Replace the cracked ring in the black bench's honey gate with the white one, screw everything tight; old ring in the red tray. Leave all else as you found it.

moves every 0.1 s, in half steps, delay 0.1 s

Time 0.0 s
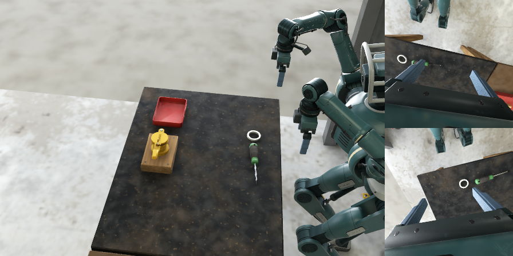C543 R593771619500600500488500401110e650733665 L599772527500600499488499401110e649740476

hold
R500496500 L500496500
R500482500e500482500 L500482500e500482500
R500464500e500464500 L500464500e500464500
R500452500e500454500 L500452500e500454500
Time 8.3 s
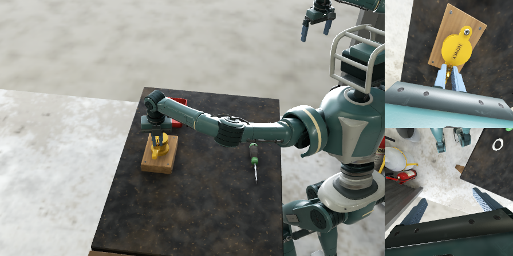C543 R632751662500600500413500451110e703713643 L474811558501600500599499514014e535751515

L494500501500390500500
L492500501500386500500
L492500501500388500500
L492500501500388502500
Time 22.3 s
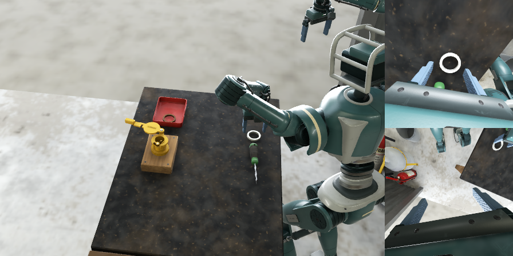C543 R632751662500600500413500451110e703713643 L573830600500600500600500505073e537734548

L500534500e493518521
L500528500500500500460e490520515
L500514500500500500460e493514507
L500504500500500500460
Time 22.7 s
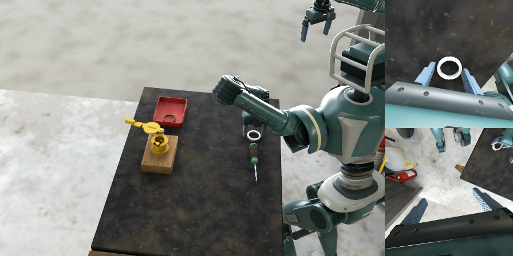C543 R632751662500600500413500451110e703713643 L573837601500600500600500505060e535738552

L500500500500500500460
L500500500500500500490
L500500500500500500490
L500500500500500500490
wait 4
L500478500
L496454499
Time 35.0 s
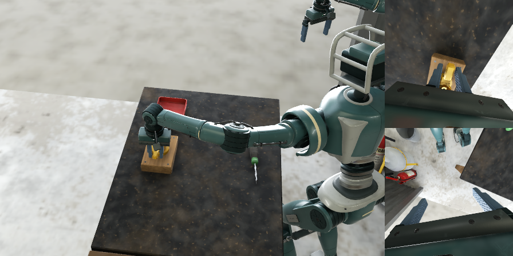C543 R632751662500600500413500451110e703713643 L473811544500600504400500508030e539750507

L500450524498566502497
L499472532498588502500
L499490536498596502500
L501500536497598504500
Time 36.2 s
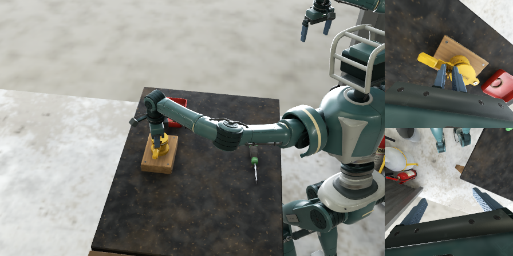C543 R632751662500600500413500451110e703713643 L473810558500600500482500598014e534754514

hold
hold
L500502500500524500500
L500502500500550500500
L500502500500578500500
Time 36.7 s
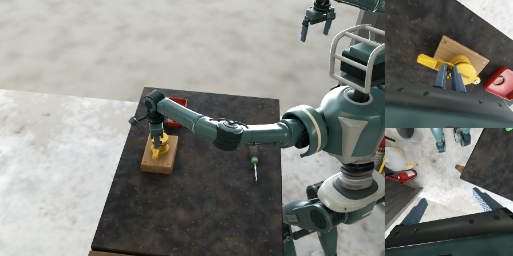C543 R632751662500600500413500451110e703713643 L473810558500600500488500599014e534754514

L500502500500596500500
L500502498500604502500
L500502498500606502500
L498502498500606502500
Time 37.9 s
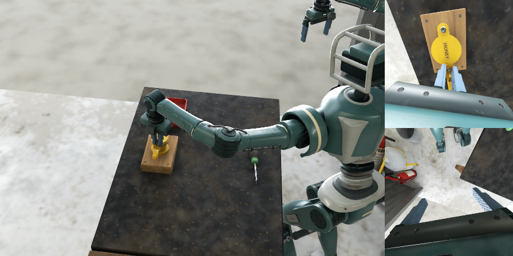C543 R632751662500600500413500451110e703713643 L474811559501600500589499454014e533760513

L494500497499572504500
L492500497499544504500
hold
hold
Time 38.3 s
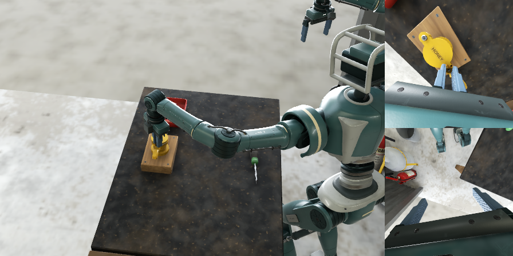C543 R632751662500600500413500451110e703713643 L474811558501600500557499418015e533761513

hold
L494500497500506502511
hold
L496500499
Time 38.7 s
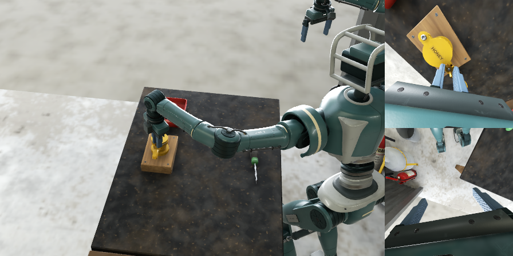C543 R632751662500600500413500451110e703713643 L473811558501600500555499417024e532761513

hold
L502484502
L506458501500504500500
L534448503490522499530e507480497
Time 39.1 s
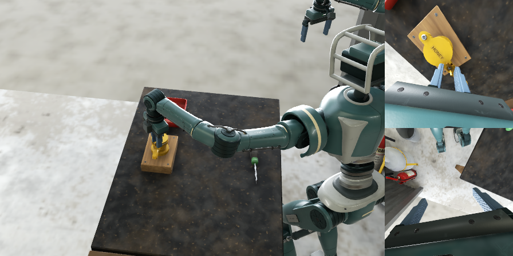C543 R632751662500600500413500451110e703713643 L473809558500600500554499416026e533760513

L579462510477552495500e512478490
L611488512469572489500e522452489
L624504512466578487500e531422498
L626518510466578481500e525428510
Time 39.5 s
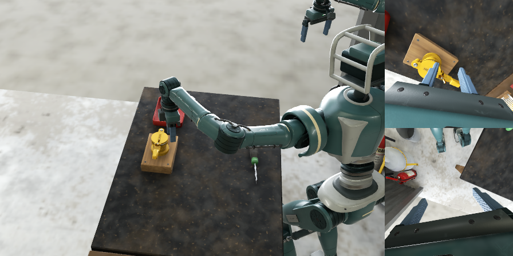C543 R632751662500600500413500451110e703713643 L487802560502599486525486404047e535754511

L624530510465576477500e518438527
L624538512466576473500e508452542
L619536513466572469500e497470550
L619536513465570465500e487482563
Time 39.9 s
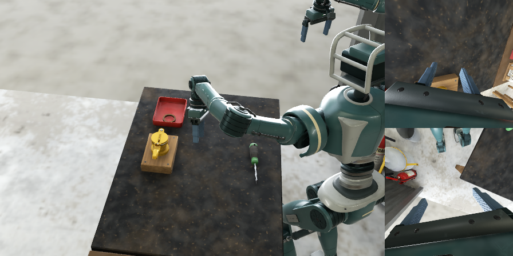C543 R632751662500600500413500451110e703713643 L516808563500591458461461417056e540740516

L619538513465568461500e484486583
L619538513466566455500e484488597
L623540514467566449500
L619538515467560447500
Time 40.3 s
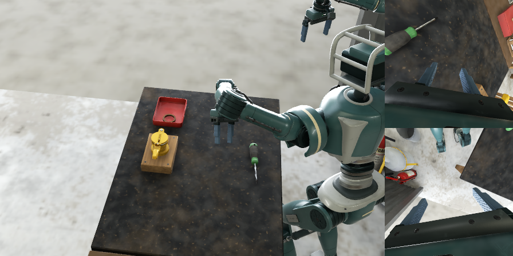C543 R632751662500600500413500451110e703713643 L540815566498577436417464458056e537736533

L619538515466554444500
L607536514465544448500e497542635
L588530509467534461500e499558617
L558520506475522476500e500548581
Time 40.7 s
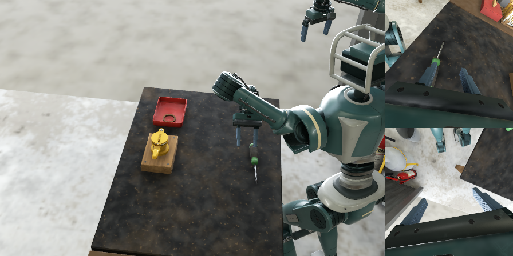C543 R632751662500600500413500451110e703713643 L563823569496559419400493499056e535740561

L528510504e502524539
L510504501
hold
hold
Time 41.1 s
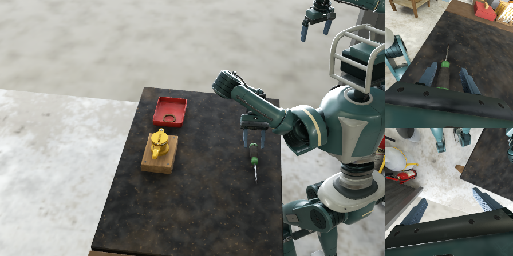C543 R632751662500600500413500451110e703713643 L569824569494553415400500506056e536746571

L504514503500496500494
L507528505500494500500
L507540505500494500500
L503542505
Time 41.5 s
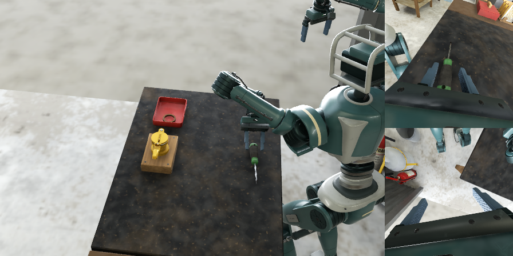C543 R632751662500600500413500451110e703713643 L570827570497553415400500504050e536748573

L502540502
L500530500500500500460
L500516500500500500460
L500506500502500500460
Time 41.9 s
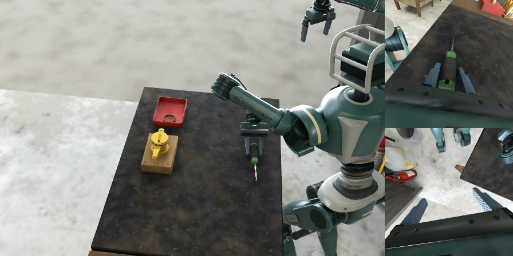C543 R632751662500600500413500451110e703713643 L570835570498552415400500502036e536753577

hold
hold
hold
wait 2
L500470500
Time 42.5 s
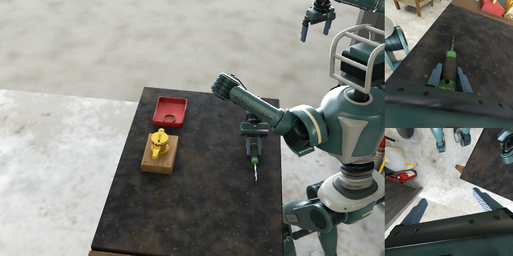C543 R632751662500600500413500451110e703713643 L570836570498553415400500503033e536753578

L496438501
L475414508509494507500
L447408517517486519500
L420416521523480534500
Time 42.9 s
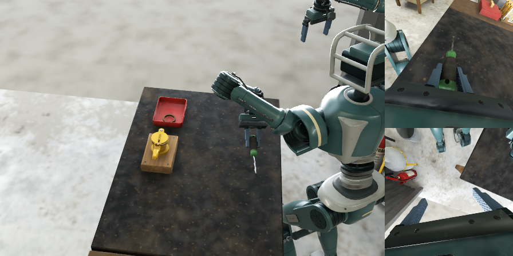C543 R632751662500600500413500451110e703713643 L566822572498557418400496499033e535746570

L401428526526474544500
L391436527525468552500
L387438526524462556500
L388436522522460556500
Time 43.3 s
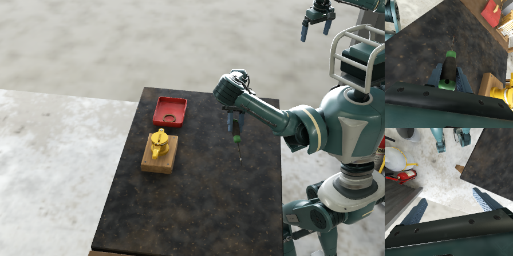C543 R632751662500600500413500451110e703713643 L546807577493570429409467476033e536737551

L386432518524458556500e527460466
L389430512529456553500e531458466
L392426508531454551500
L393424501533452549500
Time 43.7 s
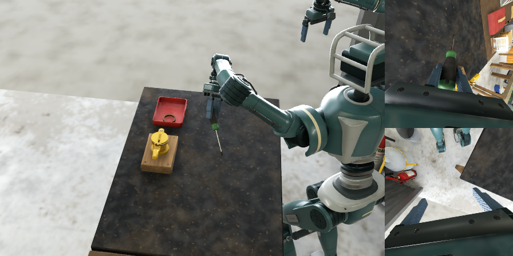C543 R632751662500600500413500451110e703713643 L523793580486579441440445442033e540730542

L393422497535448550500
L394420491541442552500
L395420487547438555500
L398430479553434552500
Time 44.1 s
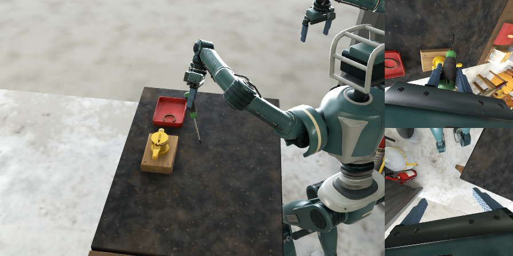C543 R632751662500600500413500451110e703713643 L501777579476587456489453412033e543727534

L401442475556432549500
L417466476551440540500
L440488483540454530500
L469498491522474517500
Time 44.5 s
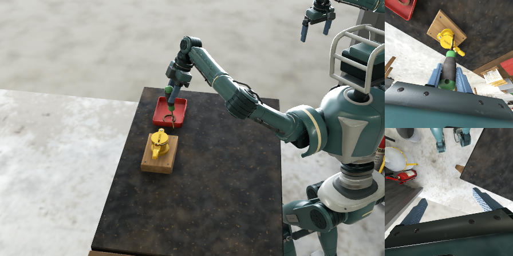C543 R632751662500600500413500451110e703713643 L482767573463590476540492409033e544729525

L488498498507490507500
hold
hold
L490510513500502502500
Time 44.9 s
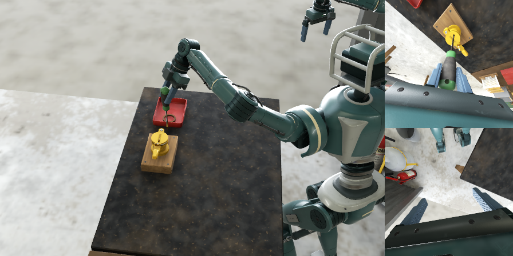C543 R632751662500600500413500451110e703713643 L480767573460589479547500412033e544730523

L480518525497506504500
L475524533497508504500
L477520531497506504500
L485512520
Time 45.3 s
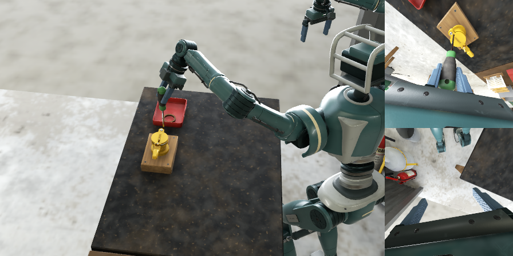C543 R632751662500600500413500451110e703713643 L476771578458588479543499410033e542730527

hold
L500498500500502500500
hold
hold
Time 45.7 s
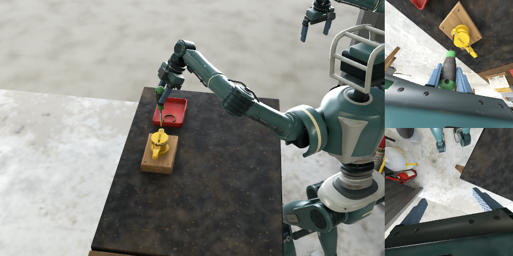C543 R632751662500600500413500451110e703713643 L474772580457588479543499410033e542730530

L498506498
L499512496
L499514496
L498514498500502500500
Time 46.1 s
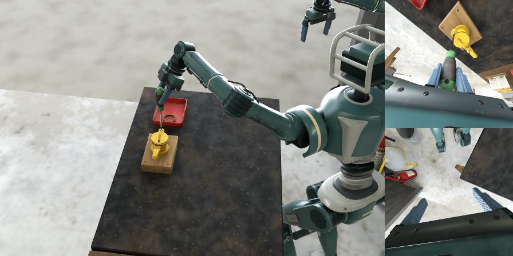C543 R632751662500600500413500451110e703713643 L474773579457588479542499409033e541731529

L496514499500516500500
L494514499500532500500
L494514499500552500500
L494516501498566500500
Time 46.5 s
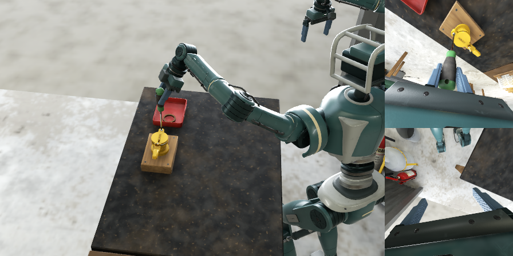C543 R632751662500600500413499451110e703713643 L474773579454588487528500404033e541732525

L496516501498572500500e487562439
L496514501498574500500
L498512502498574500500
L498512502498574502500
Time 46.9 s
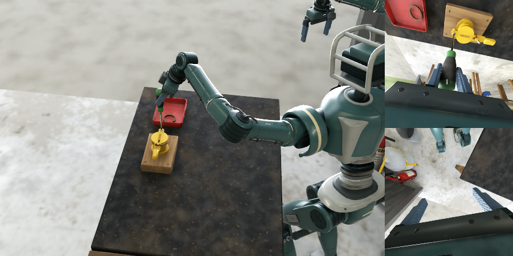C543 R632751662500600500413499451110e703713643 L474773580452588508484500401033e539743513

L498512502498564502500
L496512501498550502500
L496512501498530502500
hold
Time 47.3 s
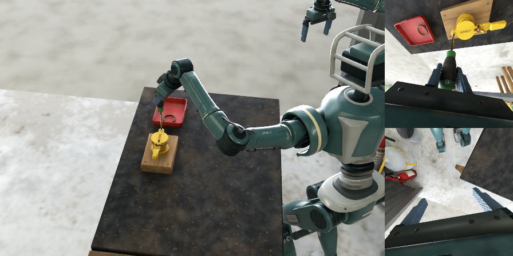C543 R632751662500600500413499451110e703713643 L474773580460588527445501416033e537753508

hold
L498482500496506501500
L508456501490508501500
L551452508470516498500
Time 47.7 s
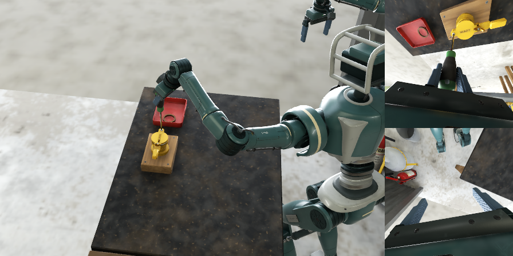C543 R632752662500600500413500451110e703713643 L474773580463589527441501419033e537753509

L605456513450526497500
L635478514441532491500
L634532511438530483500
L614572509440528479500
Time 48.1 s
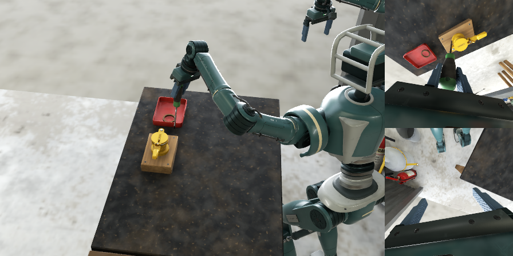C543 R633751662499600500413499451110e703713643 L491768582468595505430480431033e542737515

L613578502442526479500
L618574497446524480500
L614576492451524479500
L609578490453522475500
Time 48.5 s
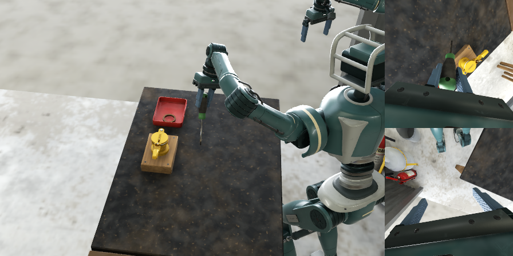C543 R632751662500600500413500451110e703713643 L518784584480592467414467461033e544729526

L608582483453520473500
L606578481457520474500e487504575
L607578475460518472500e477524577
L605578471460516470500e466546580
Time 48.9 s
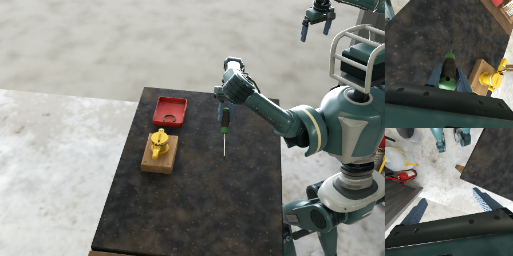C543 R632751662500600500413500451110e703713643 L538799581487582444405473482033e543727541

L604578469460514468500e467558586
L602578466460512470500e472570595
L594578465463510476500e485568601
L569586474472506484500
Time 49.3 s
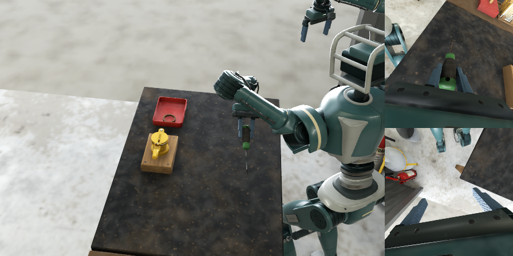C543 R632751662500600500413500451110e703713643 L562817574496562421400493500033e537738560

L541588484483502489500e494572572
L517574492e488570539
L507552497
L500530500
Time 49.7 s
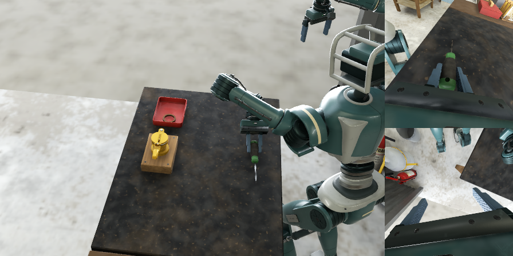C543 R632751662500600500413500451110e703713643 L570833571498552414400500503033e535752575

L500510500502500500500
hold
hold
L500502500502500500514
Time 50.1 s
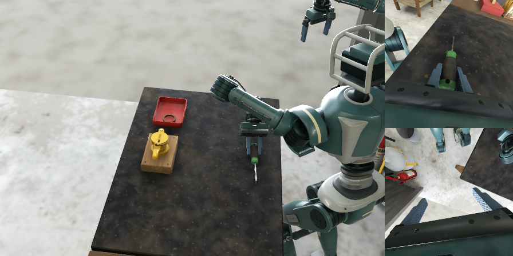C543 R632751662500600500413500451110e703713643 L570835571498552415400500503032e535755577

hold
hold
hold
L500496498500500500510
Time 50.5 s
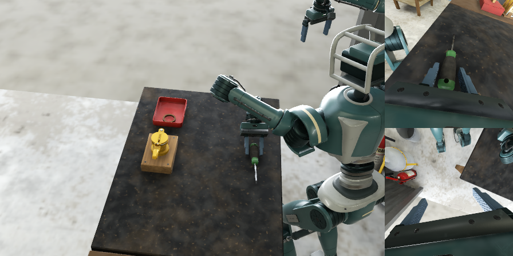C543 R632751662500600500413500451110e703713643 L570836571497553415400500503046e535755577

L500478498
L500454500
L501430506506500499500
L502414514514500498540
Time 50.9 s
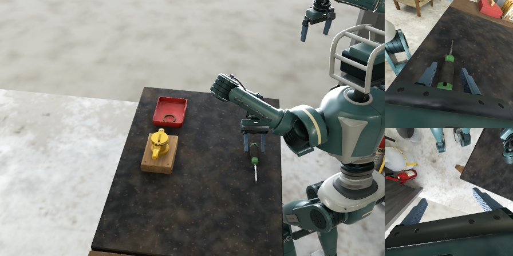C543 R632751662500600500413500451110e703713643 L570829571497553415400500503056e535752574

L501410522524500500540
L502414529529500498535
L502428529527500498500
L501448522520500499500
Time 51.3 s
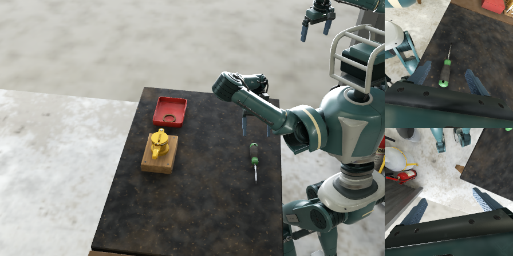C543 R632751662500600500413500451110e703713643 L570811576498568427400500503088e535740561

L500472512512500500500
hold
hold
hold
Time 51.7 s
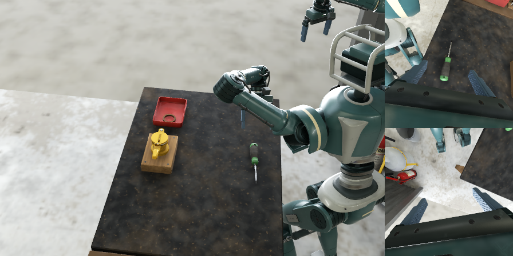C543 R632751662500600500413500451110e703713643 L571806578498573432400500503100e536737555

hold
hold
hold
hold
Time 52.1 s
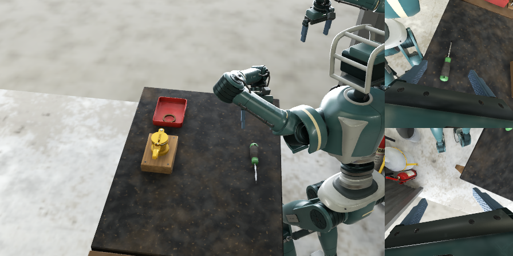C543 R632751662500600500413500451110e703713643 L570806578498573432400500503100e536737555

hold
hold
hold
hold
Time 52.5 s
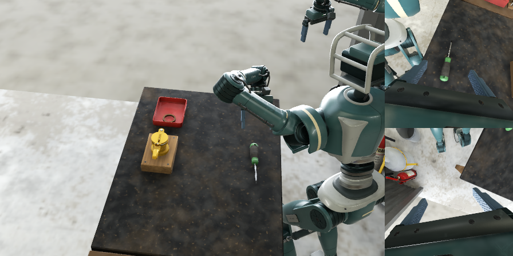C543 R632751662500600500413500451110e703713643 L570806578498573432400500503100e536737555

done
